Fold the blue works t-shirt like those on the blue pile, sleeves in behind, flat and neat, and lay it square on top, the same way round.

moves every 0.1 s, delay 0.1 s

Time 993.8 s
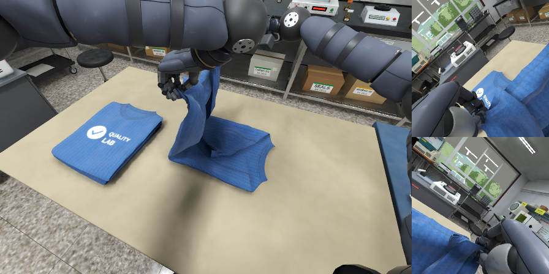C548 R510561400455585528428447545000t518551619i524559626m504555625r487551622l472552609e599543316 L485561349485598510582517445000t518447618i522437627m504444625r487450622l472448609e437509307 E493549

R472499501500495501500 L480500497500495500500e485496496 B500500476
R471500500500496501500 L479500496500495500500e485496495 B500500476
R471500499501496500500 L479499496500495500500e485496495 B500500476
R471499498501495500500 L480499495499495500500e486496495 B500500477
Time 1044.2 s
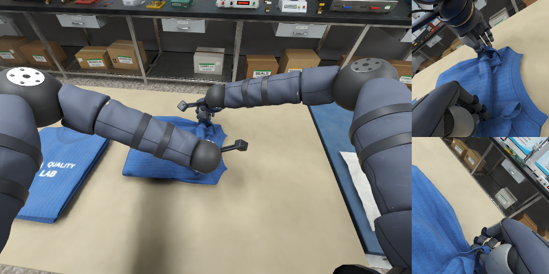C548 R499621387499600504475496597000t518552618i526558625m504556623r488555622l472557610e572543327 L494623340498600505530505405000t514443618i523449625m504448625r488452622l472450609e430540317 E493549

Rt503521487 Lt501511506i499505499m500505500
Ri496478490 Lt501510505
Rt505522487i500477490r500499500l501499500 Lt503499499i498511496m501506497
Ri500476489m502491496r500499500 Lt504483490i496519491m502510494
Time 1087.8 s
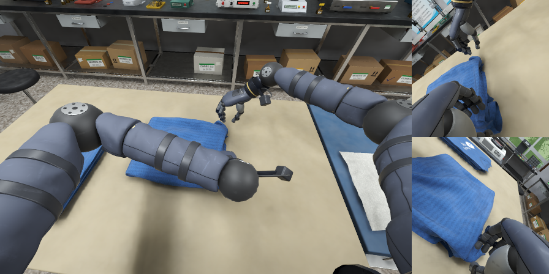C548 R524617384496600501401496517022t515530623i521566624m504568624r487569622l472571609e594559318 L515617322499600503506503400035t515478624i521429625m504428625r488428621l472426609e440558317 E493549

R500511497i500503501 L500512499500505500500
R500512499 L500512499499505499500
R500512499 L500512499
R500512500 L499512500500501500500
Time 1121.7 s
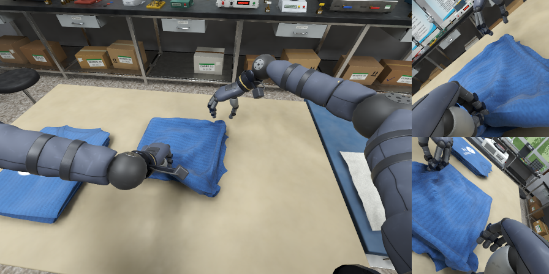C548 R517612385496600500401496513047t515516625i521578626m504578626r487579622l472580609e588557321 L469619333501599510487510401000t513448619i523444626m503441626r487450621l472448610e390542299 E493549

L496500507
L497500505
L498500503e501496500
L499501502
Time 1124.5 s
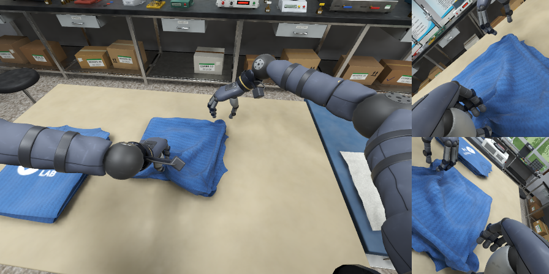C548 R517612385496600500401496513047t515516625i521578626m504578626r487579622l472580609e588557321 L467616335501600507487507401024t515472625i521434625m504434625r487433621l472431610e389539298 E493549

hold
L500499500
hold
hold
L504498498t500508500i500492500m500492500r500492500l500492500
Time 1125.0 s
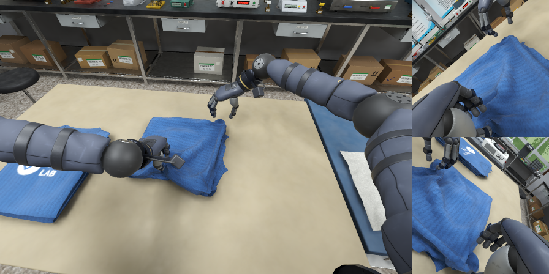C548 R517611385496600500401496513047t515516625i521578626m504578626r487579622l472580609e588557321 L467615335501600507487507401024t515472625i521434625m504434625r487433621l472431610e389537298 E493549

L507495497t500509500i500491500m500491500r500491500l500491500
L510494496
L511493495
L513494494
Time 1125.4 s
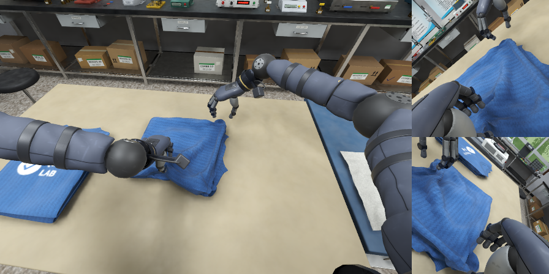C548 R517611385496600500401496513047t515516625i521578626m504578626r487579622l472580609e589557321 L470613334501600507487507401040t515481625i521425625m504425625r487425621l472423610e391536299 E493549

L514495493
L515497492e514497510
L516499493e515497511
L517500493
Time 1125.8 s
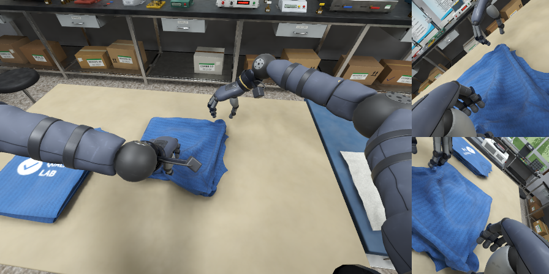C548 R517611385497600500401496513047t515516625i521578626m504578626r487579622l472580609e589557321 L476611331501600507487507401041t515481625i521425625m504425625r487424621l472422610e396535303 E493549

L517500493
L518500492
L518501492
L518501492
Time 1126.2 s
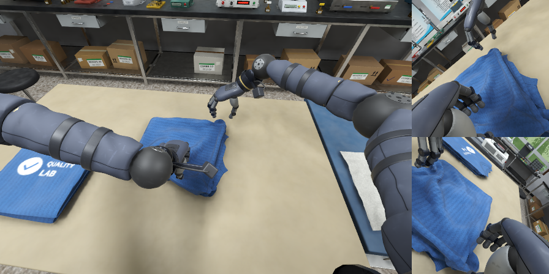C548 R517611385497600500401496513047t515516625i521578626m504578626r487579622l472580609e588557321 L484611327500600507487507401041t515481625i521425625m504425625r487424621l472422610e404536308 E493549

L518501492e520501510
L518501492e521500509
L518501493e519502509
L517502493e518503508
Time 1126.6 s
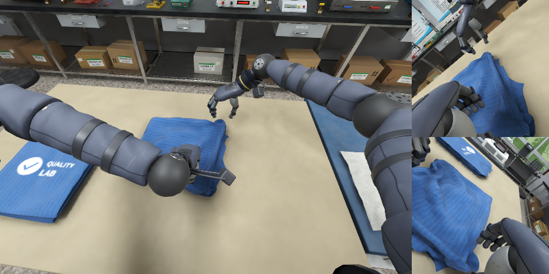C548 R517611385497600500401496513047t515516625i521578626m504578626r487579622l472580609e588557321 L492611324500600507487507401041t515481625i521425625m504425625r487424621l472422610e413537312 E493549

L516503493
L514503493
L513502494
L512502495
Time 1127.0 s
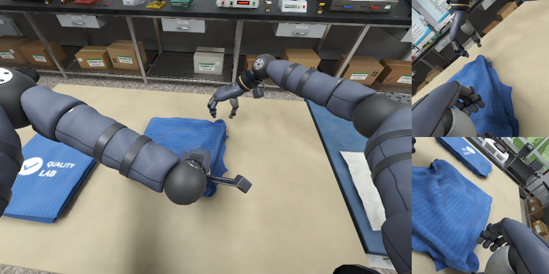C548 R517612385496600500401496513047t515516625i521578626m504578626r487579622l472580609e588557321 L498613321500600507487507401041t515481625i521425625m504425625r487424621l472422610e421539315 E493549

L510502496
L505501498
hold
L500500500
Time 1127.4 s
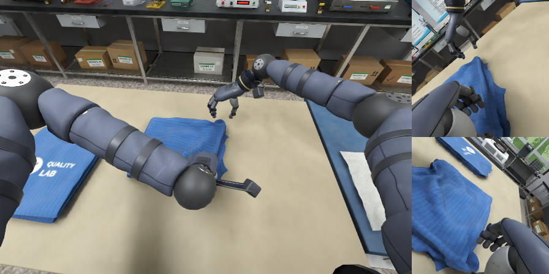C548 R517611385496600500401496513047t515516625i521578626m504578626r487579622l472580609e588557321 L502613319500600507487507401041t515481625i521425625m504425625r487424621l472422610e426541316 E493549

hold
L500500499
L499502498
L498504498499500500500
L498506497
L498507496
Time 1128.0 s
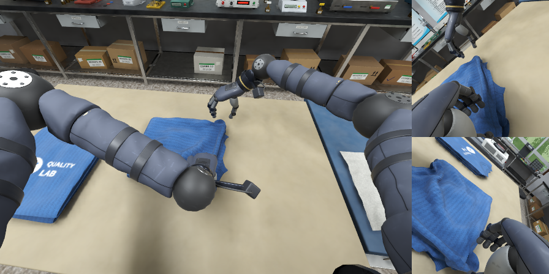C548 R517611385496600500401496513047t515516625i521578626m504578626r487579622l472580609e588557321 L502614319501600507487507401041t515481625i521425625m504425625r487424621l472422610e426541316 E493549

L498508496
L497509496499500500500e500504500
L497510497e501503500
L498510498
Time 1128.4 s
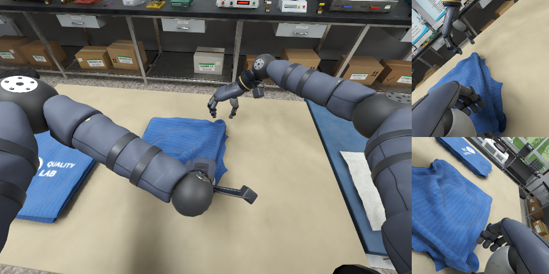C548 R517612385496600500401496513047t515516625i521578626m504578626r487579622l472580609e588557321 L501618317500600506487506401041t515481625i521425625m504425625r487424621l472422610e426544316 E493549

L499510499
L500510499499500500500
L500510500
L500510500
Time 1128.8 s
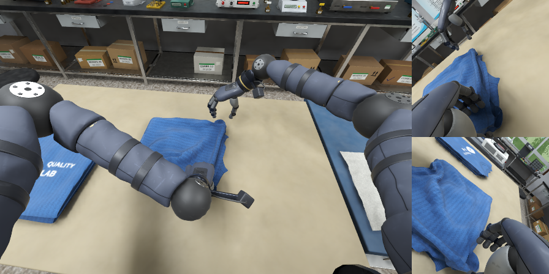C548 R517612385496600500401496513047t515516625i521578626m504578626r487579622l472580609e588557321 L500623316501600505487505401041t515481625i521425625m504425625r487424621l472422610e426547316 E493549

L500509500
L500508500e499513499
L500507500e495514499
L500506500t500499500i500502500m500502500r500502500l500502500e496512499
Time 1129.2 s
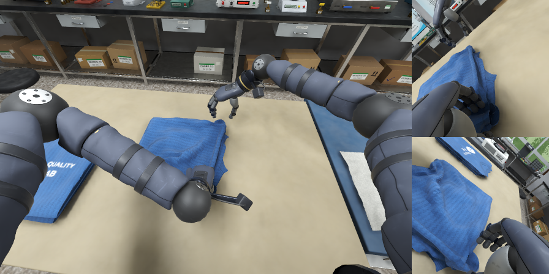C548 R517612385496600500401496513047t515516625i521578626m504578626r487579622l472580609e588557321 L500627316501600505487505401041t515481625i521425625m504425625r487424621l472422610e426550316 E493549

L500504500t501494499m500501500r500505500l500505500e497509499
L500503501t500497500m500502501r500503500l500501500
Lt501492499i500502500m500501500r500504500l500504500
L500503501t501480495i499510498m500505499r500503500
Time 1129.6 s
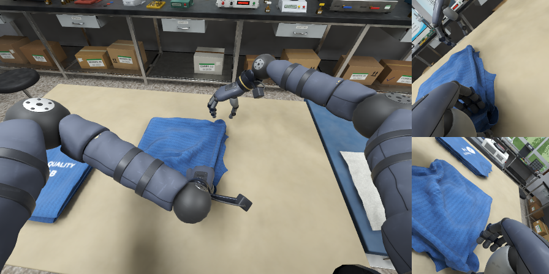C548 R517611385496600501401496513047t515516625i521578626m504578626r487579622l472580609e588557321 L500627317501600506487506401036t515478624i521426625m504427625r487428621l472426610e425554316 E493549

Lt503465487i499518496m501509498r500504500l501504499
L500503501t504463483i499521494m501511497r500503500l501503500
L500503501t503475487i500517495m500510498r500504500l500504500
L500502501t502486494i500513496r500505500l500505500
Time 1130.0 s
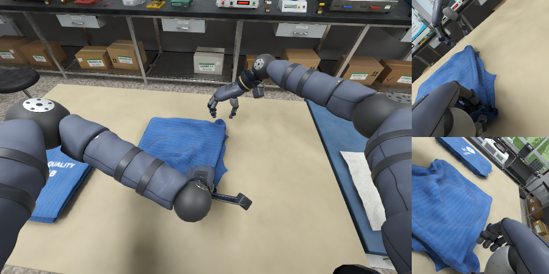C548 R517611385496600500401496513047t515516625i521578626m504578626r487579622l472580609e588557321 L500628318501600505487505401001t517452617i520438623m504434623r487432621l473429609e425554316 E493549

Lt502488495i500513497m500506499r500505500l500505500
L500502501500500500500m500506499r500505500l500505500
L500502502t501490496r500504500l500504500
L500502502500500500500t501488495i499513496m500506499r500503500l500504500
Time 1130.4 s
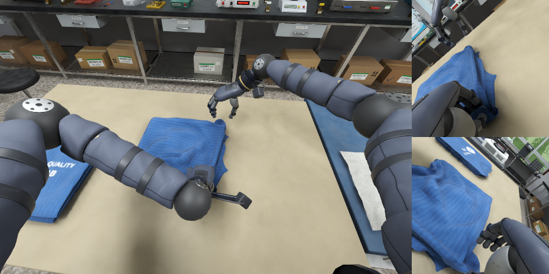C548 R517611385496600501401496513047t515516625i521578626m504578626r487579622l472580609e588557321 L500628318501600506487506401000t517452618i521438624m504437623r487437621l472435609e425554316 E493549

L499502502i499513496r500503500
L499502502500500500500t502483492i499516494m501507498l500502500
L499502502t503479489i499519493m501509497r500502500
L500503502501500500500t503478487i499520492l500501500
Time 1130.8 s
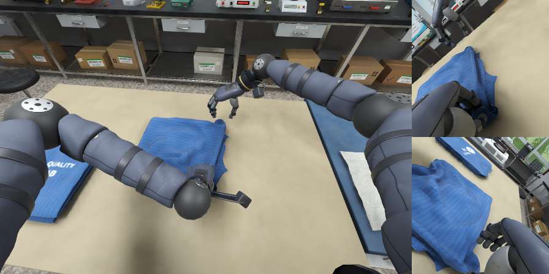C548 R517611385496600501401496513047t515516625i521578626m504578626r487579622l472580609e588557321 L500628319501600506487506401000t517452619i521438625m504439624r487441621l472439609e424554316 E493549

L500503502t503476486i500521491m500510496r500502500l500501500
L499502502i500522491m500510496l500502500
L499502502
L500503502501500500500t503476485i500523491r500501500
